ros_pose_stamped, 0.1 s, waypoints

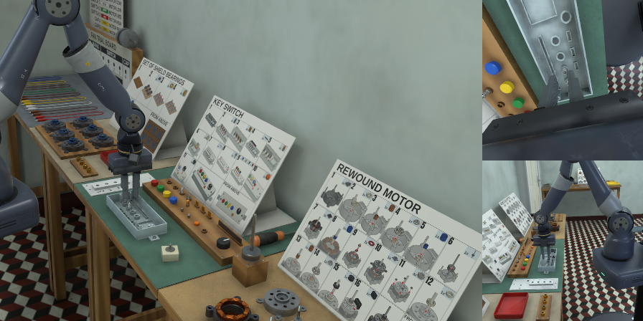R 395 -161 57, 0 0 -100, -96 26 0, 19. Base. Camera -453 -1259 747, 71 59 -38, 66 -75 8
pose: {position: {x: 0.3950, y: -0.1614, z: 0.0569}, orientation: {x: 0.607, y: -0.794, z: 0.001, w: 0.002}}
gripper: {position: 0.0188}
base: {forward: 0.0000, left: 0.0000, turn_left: 0.000}

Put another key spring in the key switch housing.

pose: {position: {x: 0.4385, y: -0.1739, z: 0.0777}, orientation: {x: 0.603, y: -0.797, z: 0.000, w: -0.001}}
gripper: {position: 0.0241}
base: {forward: -0.0004, left: -0.0008, turn_left: 0.000}
